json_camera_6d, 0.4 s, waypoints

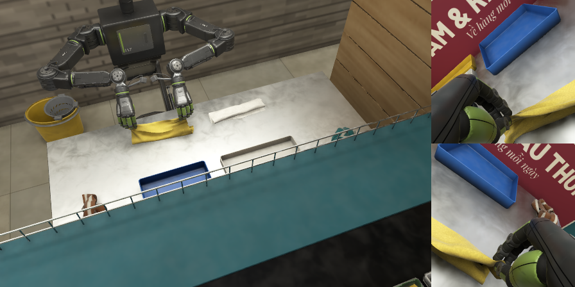R -370 -83 1659, 7 75 66, 24 63 -74, 0, tips 15 45 122, 22 55 125, 5 54 124, -13 50 122, -28 52 109. L -157 -125 1683, 6 75 66, -25 -63 74, 0, tips 16 -48 122, 20 -59 126, 4 -55 124, -13 -52 122, -28 -54 109. Base. Camera 2164, -2 -64 -77
{"right": {"position": [-0.370, -0.083, 1.659], "rotation": [0.968, -0.210, 0.140, 0.244, 0.632, -0.736], "gripper": 0.000, "thumb": [0.015, 0.045, 0.122], "index": [0.022, 0.055, 0.125], "middle": [0.005, 0.054, 0.124], "ring": [-0.013, 0.050, 0.122], "little": [-0.028, 0.052, 0.109]}, "left": {"position": [-0.157, -0.125, 1.683], "rotation": [-0.967, 0.209, -0.149, -0.249, -0.629, 0.736], "gripper": 0.000, "thumb": [0.016, -0.048, 0.122], "index": [0.020, -0.059, 0.126], "middle": [0.004, -0.055, 0.124], "ring": [-0.013, -0.052, 0.122], "little": [-0.028, -0.054, 0.109]}, "base": [0.000, 0.000, 0.000]}

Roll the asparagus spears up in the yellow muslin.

{"right": {"position": [-0.375, -0.088, 1.688], "rotation": [0.967, -0.211, 0.141, 0.244, 0.622, -0.744], "gripper": 0.000, "thumb": [0.018, 0.065, 0.112], "index": [0.020, 0.041, 0.119], "middle": [0.004, 0.049, 0.122], "ring": [-0.013, 0.050, 0.122], "little": [-0.028, 0.052, 0.109]}, "left": {"position": [-0.162, -0.129, 1.714], "rotation": [-0.966, 0.212, -0.145, -0.248, -0.623, 0.742], "gripper": 0.000, "thumb": [0.019, -0.067, 0.112], "index": [0.020, -0.043, 0.119], "middle": [0.005, -0.049, 0.121], "ring": [-0.013, -0.052, 0.122], "little": [-0.028, -0.054, 0.109]}, "base": [0.000, 0.000, 0.000]}
